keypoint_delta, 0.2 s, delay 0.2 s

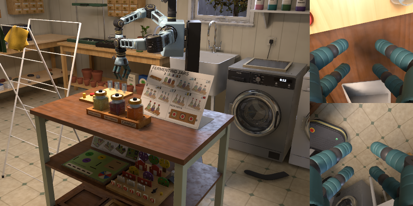R -285 448 2494, 0 100 0, -33 0 95, 22, tips 19 -19 131, 19 19 131, -19 19 131, -19 -19 131. L -211 517 1934, 0 100 -1, 72 0 69, 32, tips 19 24 131, 19 -24 131, -19 -24 130, -19 23 131. Base. Camera 678, 0 34 94, 100 -1 0

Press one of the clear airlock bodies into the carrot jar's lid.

R500500501501500495498500503t500499500i500500500m500500500r500500500 L500521597502500505495500498t500500501i500499500m500499500r500501500
